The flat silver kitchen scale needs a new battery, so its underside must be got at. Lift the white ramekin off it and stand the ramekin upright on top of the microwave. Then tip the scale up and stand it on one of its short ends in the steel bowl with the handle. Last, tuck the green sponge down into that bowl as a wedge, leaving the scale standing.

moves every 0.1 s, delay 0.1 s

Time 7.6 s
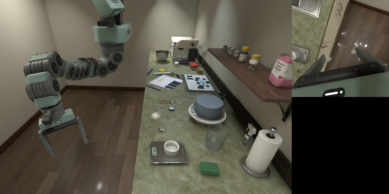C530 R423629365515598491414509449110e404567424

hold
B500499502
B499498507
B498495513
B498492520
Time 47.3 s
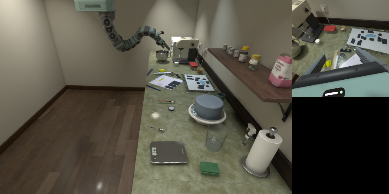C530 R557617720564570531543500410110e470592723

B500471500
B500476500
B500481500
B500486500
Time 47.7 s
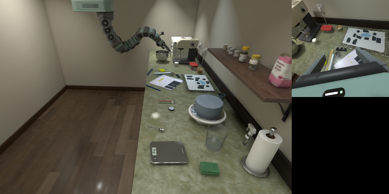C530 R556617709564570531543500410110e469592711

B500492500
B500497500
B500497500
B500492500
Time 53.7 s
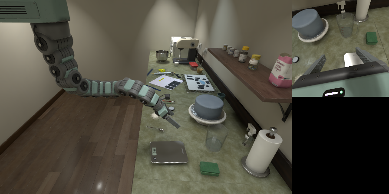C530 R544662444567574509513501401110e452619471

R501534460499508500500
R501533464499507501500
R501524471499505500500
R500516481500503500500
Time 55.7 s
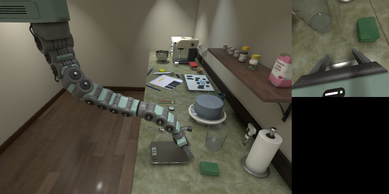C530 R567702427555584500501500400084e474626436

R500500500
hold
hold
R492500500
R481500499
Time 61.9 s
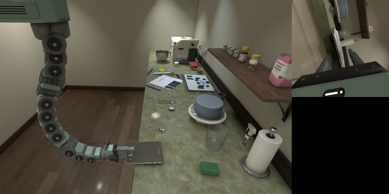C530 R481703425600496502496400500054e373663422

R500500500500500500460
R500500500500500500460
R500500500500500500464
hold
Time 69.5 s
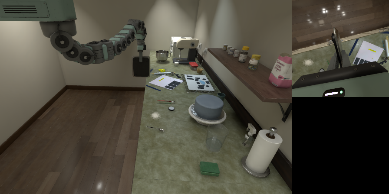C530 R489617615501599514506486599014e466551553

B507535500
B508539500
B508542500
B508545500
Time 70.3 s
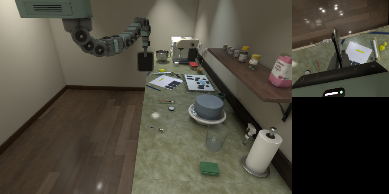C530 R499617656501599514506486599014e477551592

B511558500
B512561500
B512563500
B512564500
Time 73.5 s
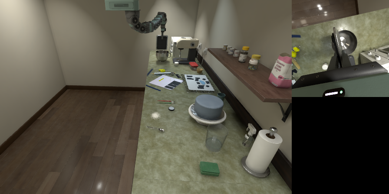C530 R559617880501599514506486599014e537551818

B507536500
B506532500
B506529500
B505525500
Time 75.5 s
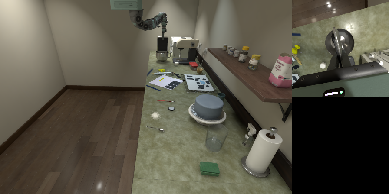C530 R562630890500600494506506600014e542548844

R500533499
R500533500
R500531500
R500525500
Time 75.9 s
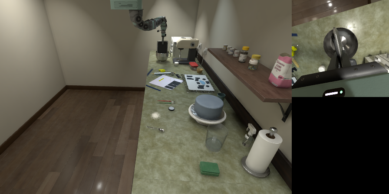C530 R562643890500600495506505600014e542556845

R500518500
R501509501
hold
hold
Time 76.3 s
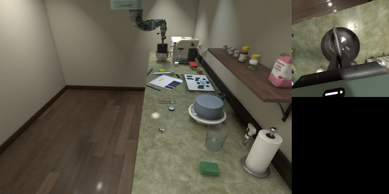C530 R562649890500600494506506600014e542559845

hold
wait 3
R500500500
R500502500499500500500
R500502500
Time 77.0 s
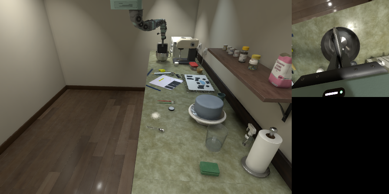C530 R562650890500600494506507600014e541560846

R500502501
R500502501
R500502501
R500502500
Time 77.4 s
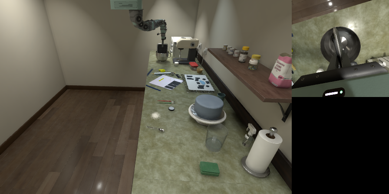C530 R562651890500600494506506600014e541561847

R500502500
R500502500
R500502500
R500502500
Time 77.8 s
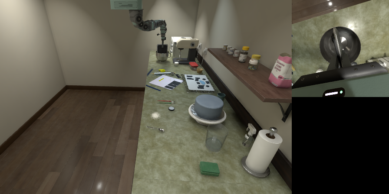C530 R562653890500600494506506600014e541562847

R500502500
R499502500
R499502500
R500499500
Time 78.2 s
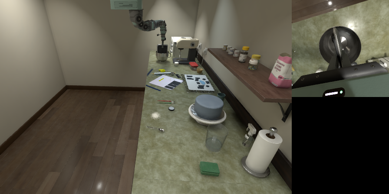C530 R562653890500600494506506600014e541562847

hold
hold
hold
hold
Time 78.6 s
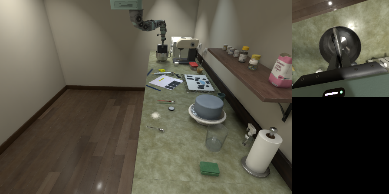C530 R562653890500600494506506600014e541562847

hold
R499500500
R499502499500500501540
R499502499500500501540
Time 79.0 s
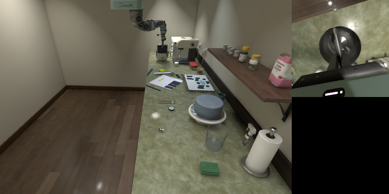C530 R562653890500600494506506600014e541562847

R499502499500500501540
R500502500500500501539
hold
hold
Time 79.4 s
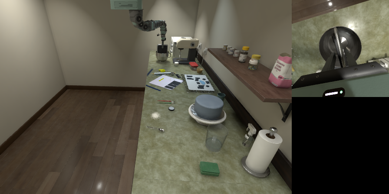C530 R562654890499600494506506600049e541563847

hold
hold
R500498500
R500488501
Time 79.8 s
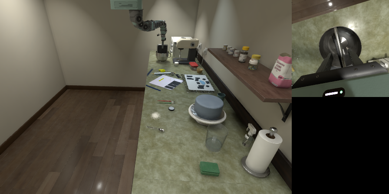C530 R562654890499600494506506600056e541563847

R500476501
R500464502
R500458503
R500462503
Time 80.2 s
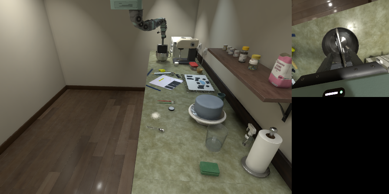C530 R562640891500600494506506600056e541555846

R501472502
R500486501
R499496500
hold
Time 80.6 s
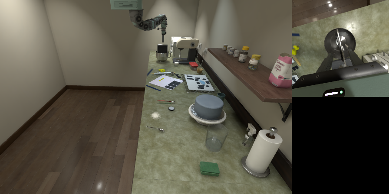C530 R562633891499600494506506600056e541551846

hold
hold
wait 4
R499499500502503501534
R498498501503507502500
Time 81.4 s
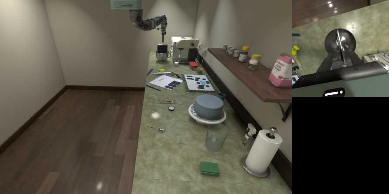C530 R562633891499600495507505600056e542551845

R497497503505511503500
R497496505507514504500
R497496504508516504500
R496497504508517505500e510487479
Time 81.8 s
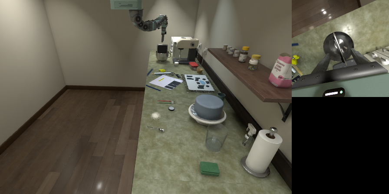C530 R560631893494600504526498596085e544556839

R496497504508517505500e511482478
R499495502507518505500
R493497504508517505500
R497496504508517505500
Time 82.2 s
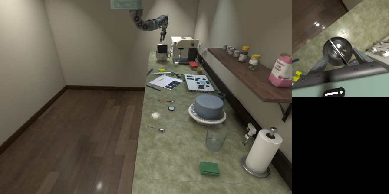C530 R558630895490598517550490586090e547553831

R497496504509517505500
R497497504508516505500
R497499503506512504500
R498498504504507502500
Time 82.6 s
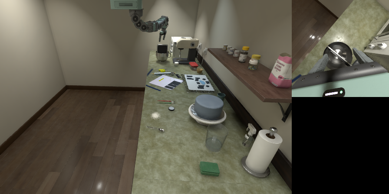C530 R557628896489595529569486571090e547557823

R499497504504505501500e483538503
R499498502503506502500e475549510
R499502499503508503500e473545510
R502503497503510503500e474533508
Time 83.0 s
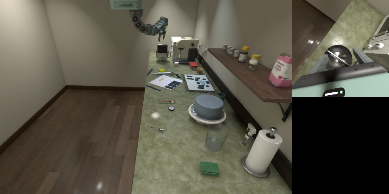C530 R557627898490593535574484565090e540570824

R499502501505512504500e472527510
R498499504506514504500e468523512
R497500504506516504500e464522514
R497500504506516504500e466522515
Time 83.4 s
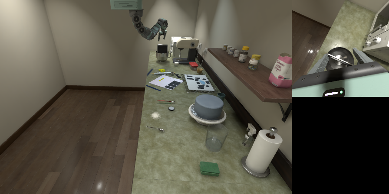C530 R556626898492589545586484548090e527580828

R497500504507517504500e470522514
R497499504507517504500e473518509
R497498504507516504500e474514505
R498498504507517504500
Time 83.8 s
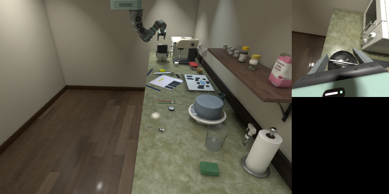C530 R555625900499583556596486523090e516588832

R497499504506517504500
R498498504507517504500
R498497504507517504500
R498498502507517504500
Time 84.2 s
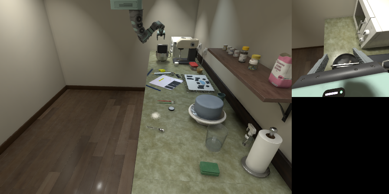C530 R554624901508577563600492497090e504591833

R499497503507516504500
R499497503507515503500
R499498503505511502500e485513500
R499500502503508501500
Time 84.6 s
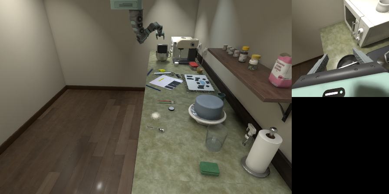C530 R554623902517571568597499476090e495594833

hold
R499500500501501500500
hold
R500500500
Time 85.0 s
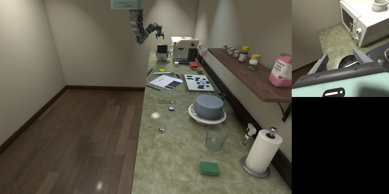C530 R554623902520570568596500472090e494595833

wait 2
B500499500
B500496500
B499493500
B499489500
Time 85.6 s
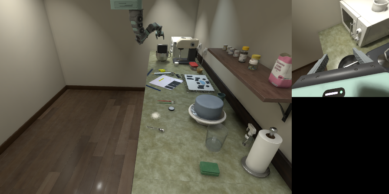C530 R554623901520570568596500472090e494595831

B498484500
B498480500
B497477500
B497473500
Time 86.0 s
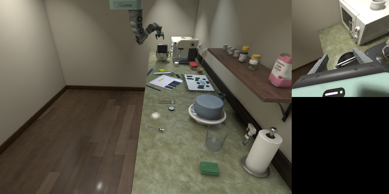C530 R552623894520570568596500472090e492595823

B497469499
B497466499
B496463500
B495460500
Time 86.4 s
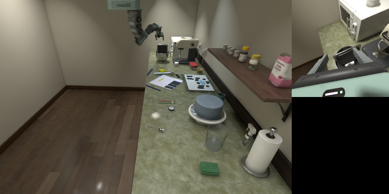C530 R550623880520570568596500472090e490595808

B495456500
B495453500
B495450500
B495447499
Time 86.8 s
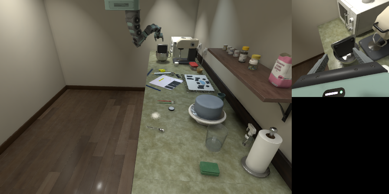C530 R546623860520570568596500472090e486595787

B494444499
B493442500
B493440500
B494438500
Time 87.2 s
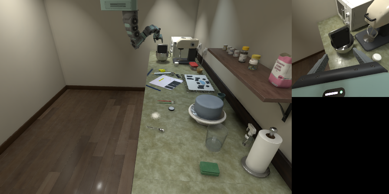C530 R542623834520570568596500472090e481595761

B494436500
B493434499
B492432499
B492430500
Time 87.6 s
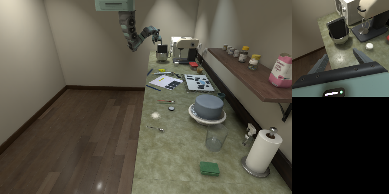C530 R537623805520570568596500472090e476595732

B493429500
B493429499
B492428499
B492427500
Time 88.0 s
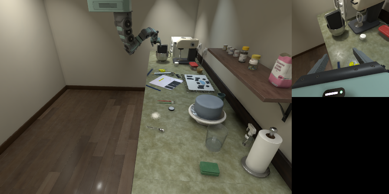C530 R532623774520570568596500472090e471595700

B492427500
B492427500
B492427499
B492427499
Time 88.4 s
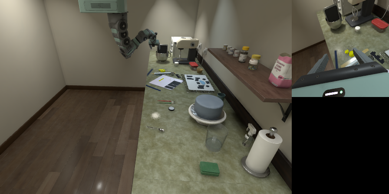C530 R525623737520570568596500472090e465595667

B492428500
B493428500
B493429499
B493430499
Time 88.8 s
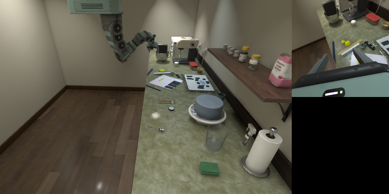C530 R519623705520570568596500472090e459595635

B492432500
B493433500
B493435500
B493437500
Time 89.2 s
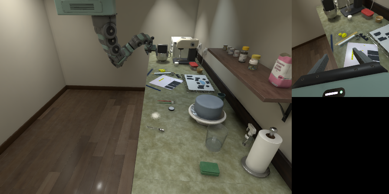C530 R514623678520570568596500472090e453595606

B493439499
B494441499
B494443500
B494446500
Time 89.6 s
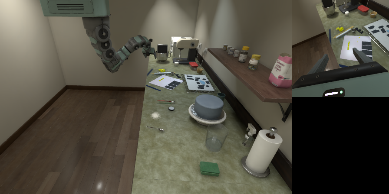C530 R509623651521570568596500471090e448595579

B495449500
B495452500
B495455499
B495458499
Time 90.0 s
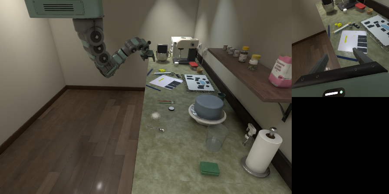C530 R505623629521570568596500471090e444595557

B496461500
B496464500
B497468500
B497472500
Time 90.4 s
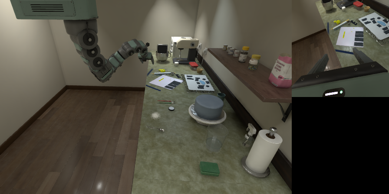C530 R502623612521570568596500471090e441595541

B497475500
B498479500
B498483500
B499487500
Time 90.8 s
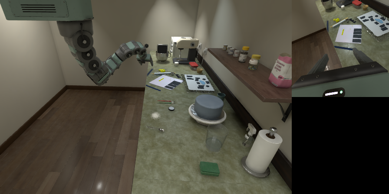C530 R500623601521570568596500471090e439595532

B499491500
B499495500
hold
hold
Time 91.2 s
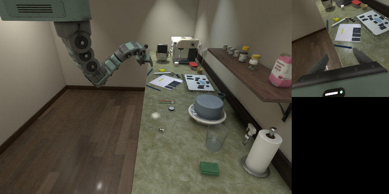C530 R499623598521570568596500471090e439595529

R508501492500502500500
R517503483500504500500
R527505472500507500500
R533506466500509500500
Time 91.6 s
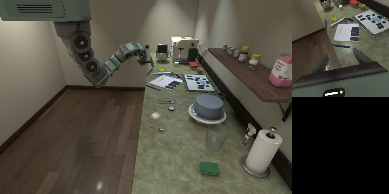C530 R504624593523570567595500467090e441597527

R537507462500510500500
R539507460499510500500
R539507459499510500500
R539507460500511500500
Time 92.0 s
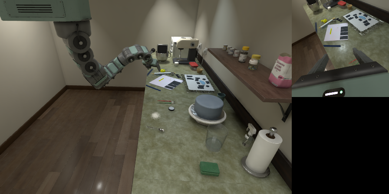C530 R520627577533570563589500454090e449599521

R538508459500511500500
R538507459500510500500
R538507458499510500500
R537507457499511500500
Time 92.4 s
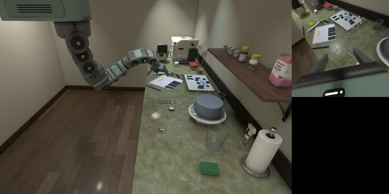C530 R537630559542570558581500441090e458602515

R535508456500511500500
R533509455500511500500
R530509453500511500500e517510480
R528509452499511500500
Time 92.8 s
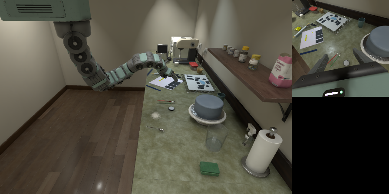C530 R551634540550571550570500429090e466605507

R525510451499512500500
R523511450500512500500
R520512448500512500500
R518511447500512499500
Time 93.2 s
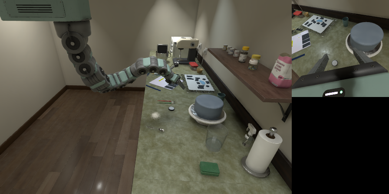C530 R562638519558571541557501418090e471608498

R515512447499512500500
R513513446499512500500
R511512446500512500500
R509513445500512500500e504511479
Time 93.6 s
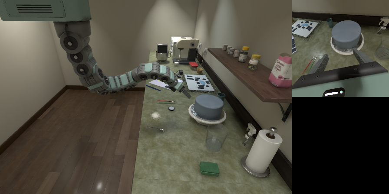C530 R569644493564571529540501408090e473612490

R509512445499512500500e505512478
R509512445499512500500
R508512446500512500500
R508513445500512500500
